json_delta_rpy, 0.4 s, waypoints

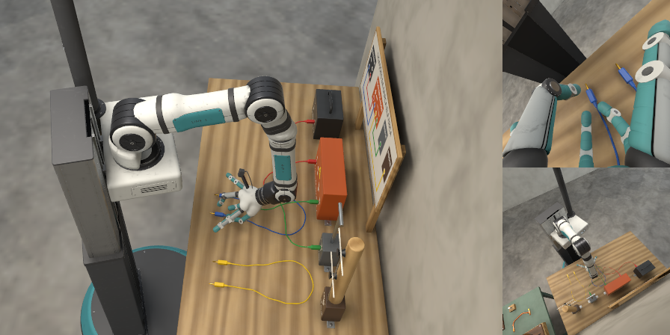R 317 -7 53, -70 29 -65, 60 -25 -76, 40, tips 0 -28 147, 113 -37 129, 16 23 147, -16 23 147, -112 -36 130. Base. Camera 85 -1006 1600, 18 59 -79, 97 -24 5

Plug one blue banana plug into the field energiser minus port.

{"arm": {"position": {"x": -19.2, "y": 9.1, "z": -25.1}, "rotation": {"roll": -0.3, "pitch": -0.3, "yaw": -0.5}, "grip": 0.24, "thumb": {"thumb_x": 0.0, "thumb_y": 2.1, "thumb_z": -1.0}, "index": {"index_x": 0.0, "index_y": 0.4, "index_z": 0.0}, "middle": {"middle_x": -1.1, "middle_y": -2.1, "middle_z": -1.0}, "ring": {"ring_x": 1.0, "ring_y": -2.1, "ring_z": -1.0}, "little": {"little_x": -0.9, "little_y": -1.1, "little_z": -0.9}}}
